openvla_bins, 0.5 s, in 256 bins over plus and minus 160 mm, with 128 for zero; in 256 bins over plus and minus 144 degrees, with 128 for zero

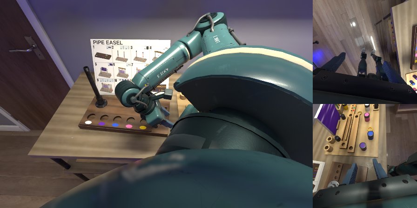R 46 58 529, 60 42 69, 24 72 -65, 46. L -388 189 161, 0 67 75, 56 -62 55, 110. Base. Head -56 48. Camera 582, 0 -67 -75

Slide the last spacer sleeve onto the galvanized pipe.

219 148 110 128 159 162 106 128 128 128 128 128 128 255 128 128 128 128 128
